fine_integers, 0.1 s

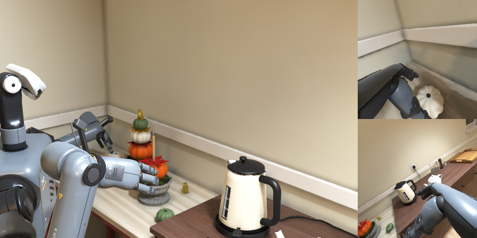R 360 -201 403, 12 84 -53, 97 -20 -10, 96, tips 17 -13 122, 29 106 123, 6 107 125, -18 107 121. L 275 806 93, 43 6 -90, 14 -99 0, 96, tips 17 13 121, 29 -102 125, 6 -107 125, -18 -104 121. Base. Camera 355 -1151 833, 12 95 -29, 99 -13 1
35995,-20137,40255,-18061,-13935,-8992,9600,1687,-1273,12193,2906,10597,12349,560,10701,12461,-1797,10680,12108,27500,80605,9304,-30264,-2189,-6877,9600,1661,1286,12149,2862,-10172,12487,560,-10670,12465,-1775,-10437,12123,0,0,0

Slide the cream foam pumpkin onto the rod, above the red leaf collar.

36018,-20146,40245,-18059,-13934,-8992,9600,1682,-1266,12195,2905,10594,12351,560,10697,12462,-1797,10676,12109,27504,80608,9246,-30264,-2188,-6877,9544,1680,1222,12190,2911,-10582,12327,560,-10747,12455,-1812,-10678,12072,0,0,-3
